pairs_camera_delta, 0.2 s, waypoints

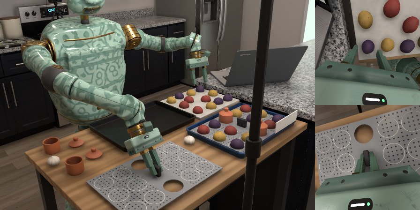R -4 202 979, 40 91 -7, -75 28 -60, 14. L 221 -125 1646, 16 98 12, -91 19 -36, 55. Base. Camera 596, -3 -92 -39

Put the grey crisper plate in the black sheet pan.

R: position x=-2 y=-17 z=+1 rotation rx=+0.0 ry=-0.5 rz=-0.2 grip=-14 | L: position x=+1 y=+0 z=+0 rotation rx=+0.4 ry=-0.4 rz=+0.2 | base forward=+0 left=+0 turn_left=+0.0
